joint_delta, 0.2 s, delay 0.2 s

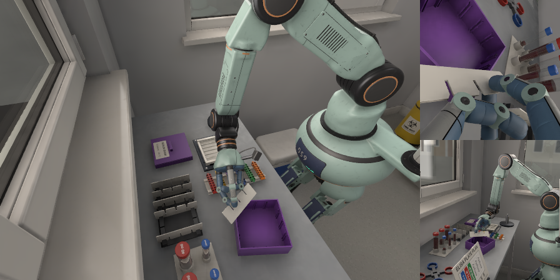R joints 15 43 121 84 65 -103, 408 109 70, 19 87 -46, 94 -4 33, 14, tips 0 28 102, 7 3 146, -8 3 146. Torso joints 269. Base. Camera 565 369 595, -23 -68 -69, -95 32 -1

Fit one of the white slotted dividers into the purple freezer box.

R496440513466489516486t500500500i496499498m505499498
